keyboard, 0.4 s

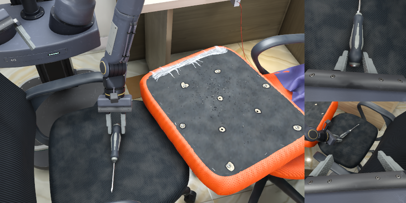R -390 599 672, 53 74 -41, -62 0 -79, 110. L -126 899 633, 1 86 -51, -100 0 -1, 35. Camera 1470, 0 76 65, 100 0 0

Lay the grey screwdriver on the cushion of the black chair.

L> f1 x9
